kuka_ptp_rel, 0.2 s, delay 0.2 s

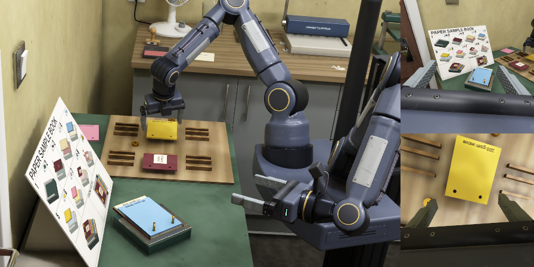R joints 50 32 47 109 -69 73 119, 395 -390 82, -10 -33 -94, -99 -2 12, 110. L joints 52 11 0 116 72 84 33, 405 326 270, 69 -72 -7, -72 -68 -10, 110. Torso joints 535. Base. Camera 920 1366 966, -32 -84 -44, -95 31 9

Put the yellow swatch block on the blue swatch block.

R: PTP_REL {A1 0.54, A2 1.12, A3 -2.00, A4 0.40, A5 -2.24, A6 -1.82, A7 4.57}
